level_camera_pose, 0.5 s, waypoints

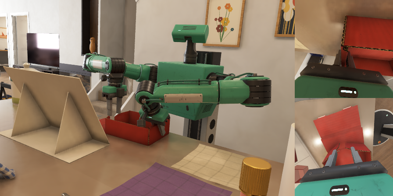R -134 291 1073, 0 100 0, 60 0 80, 46. L 72 333 959, 33 84 43, -80 0 60, 15. Base. Camera 1286, 1 20 98, 100 -6 0
R466573518500600500560500580046 L518583490533584543420500560015 B500500500

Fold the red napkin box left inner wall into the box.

L518583490531583545417501556012
